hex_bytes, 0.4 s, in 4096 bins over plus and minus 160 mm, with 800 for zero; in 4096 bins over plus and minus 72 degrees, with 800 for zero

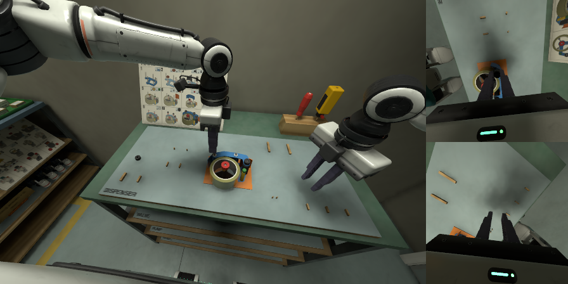R 286 373 208, 0 100 -1, 29 0 -96, 27. L 1 343 319, 0 100 0, 14 0 99, 18. Base. Head 8 45. Camera 465, 0 71 70, 100 0 0

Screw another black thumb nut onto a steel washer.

800800800800800800CA87D280C893800800800ED3800800800800800
